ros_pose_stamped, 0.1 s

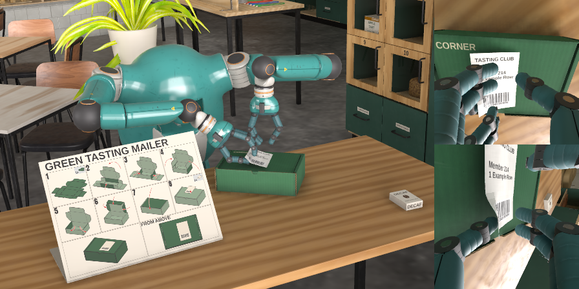R 463 143 889, 28 72 -64, 23 59 77, 20, tips 0 -18 146, 12 19 146, -12 18 146. L 413 214 915, -1 0 -100, 52 85 -1, 21, tips 0 20 145, 12 -18 147, -12 -18 147. Base. Camera 2252 -421 1608, -91 24 -34, 27 96 -5
right_pose: {position: {x: 0.4635, y: 0.1435, z: 0.8894}, orientation: {x: 0.169, y: 0.889, z: 0.418, w: 0.079}}
right_gripper: {position: 0.0196}
right_thumb: {thumb_x: 0.0000, thumb_y: -0.0185, thumb_z: 0.1457}
right_index: {index_x: 0.0115, index_y: 0.0186, index_z: 0.1464}
right_middle: {middle_x: -0.0115, middle_y: 0.0179, middle_z: 0.1461}
left_pose: {position: {x: 0.4135, y: 0.2141, z: 0.9148}, orientation: {x: -0.271, y: -0.963, z: 0.001, w: 0.007}}
left_gripper: {position: 0.0208}
left_thumb: {thumb_x: 0.0000, thumb_y: 0.0196, thumb_z: 0.1454}
left_index: {index_x: 0.0115, index_y: -0.0181, index_z: 0.1467}
left_middle: {middle_x: -0.0115, middle_y: -0.0185, middle_z: 0.1469}
base: {forward: 0.0000, left: 0.0000, turn_left: 0.000}

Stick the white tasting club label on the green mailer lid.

right_pose: {position: {x: 0.4640, y: 0.1436, z: 0.8894}, orientation: {x: 0.169, y: 0.889, z: 0.418, w: 0.079}}
right_gripper: {position: 0.0207}
right_thumb: {thumb_x: 0.0000, thumb_y: -0.0195, thumb_z: 0.1447}
right_index: {index_x: 0.0115, index_y: 0.0187, index_z: 0.1464}
right_middle: {middle_x: -0.0115, middle_y: 0.0181, middle_z: 0.1461}
left_pose: {position: {x: 0.4208, y: 0.2020, z: 0.8899}, orientation: {x: -0.267, y: -0.964, z: 0.001, w: 0.007}}
left_gripper: {position: 0.0213}
left_thumb: {thumb_x: 0.0000, thumb_y: 0.0199, thumb_z: 0.1455}
left_index: {index_x: 0.0115, index_y: -0.0184, index_z: 0.1468}
left_middle: {middle_x: -0.0115, middle_y: -0.0188, middle_z: 0.1470}
base: {forward: 0.0001, left: 0.0002, turn_left: 0.000}
